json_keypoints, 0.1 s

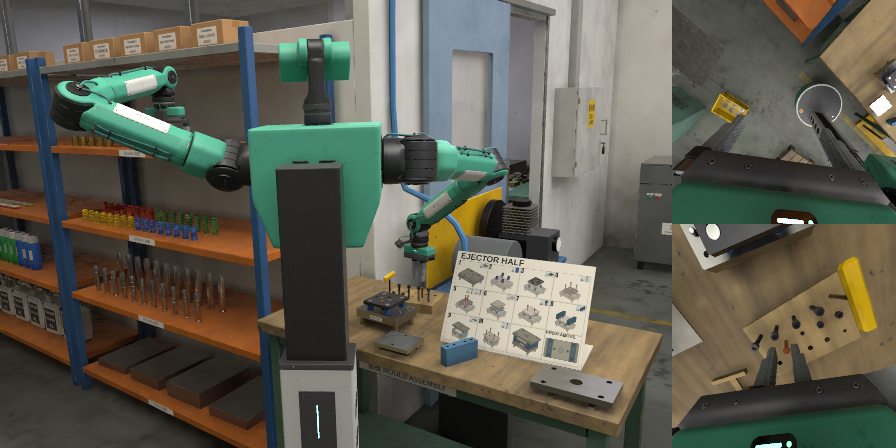R 610 -276 116, -1 0 -100, 68 74 0, 21. L 301 504 643, 0 0 -100, 0 -100 0, 110. Base. Camera -1424 -196 773, 97 11 -22, 10 -99 -4
{"right": {"points": [610.7, -276.0, 236.1, 596.3, -290.6, 116.1, 623.8, -260.7, 116.1]}, "left": {"points": [301.3, 504.0, 762.6, 301.1, 438.8, 642.7, 301.1, 568.8, 642.5]}, "base": [0.0, 0.0, 0.000]}

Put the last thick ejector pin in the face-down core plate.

{"right": {"points": [622.6, -284.6, 225.7, 608.6, -299.5, 105.8, 636.1, -269.5, 105.7]}, "left": {"points": [301.1, 504.0, 762.5, 300.9, 438.9, 642.5, 300.9, 568.9, 642.4]}, "base": [0.1, 0.2, 0.000]}
